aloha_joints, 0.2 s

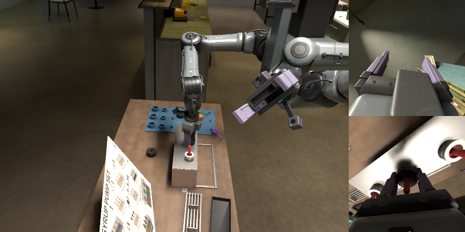R joints 88 17 -109 103 -71 -6 29, 408 -52 923, 0 0 -100, -56 -83 0, 51. L joints 20 129 -5 130 -65 -63 116, 434 585 1490, 64 74 22, 55 -25 -80, 94. Torso joints 481. Base. Camera 671 1030 1748, -14 -84 -53, -99 15 3
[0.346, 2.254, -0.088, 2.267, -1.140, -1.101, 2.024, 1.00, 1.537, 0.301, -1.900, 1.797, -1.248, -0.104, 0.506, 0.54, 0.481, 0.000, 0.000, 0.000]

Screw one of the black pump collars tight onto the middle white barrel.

[0.344, 2.254, -0.087, 2.268, -1.144, -1.101, 2.028, 1.00, 1.548, 0.301, -1.915, 1.803, -1.233, -0.098, 0.955, 0.48, 0.481, 0.000, 0.000, 0.000]
